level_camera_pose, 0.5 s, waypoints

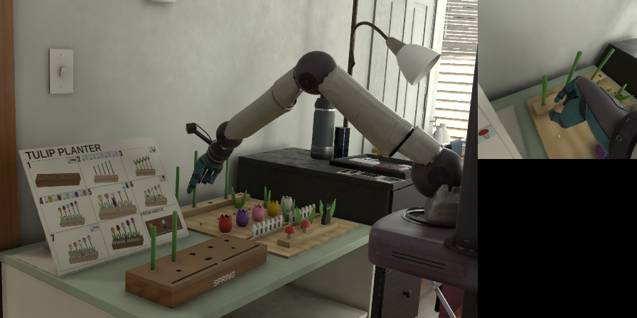R -125 384 1641, -44 90 -2, -5 0 100, 9, tips 15 30 124, 15 64 126, 7 43 74, -10 41 66, -21 39 60. Base. Camera 495, 1 17 98, 100 -5 0
R469596660456590498495500600009t500500500i500500500m500500500r500500500l500500500 B500500500

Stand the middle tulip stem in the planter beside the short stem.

R465600666454589498495500600008i500500499m500500499
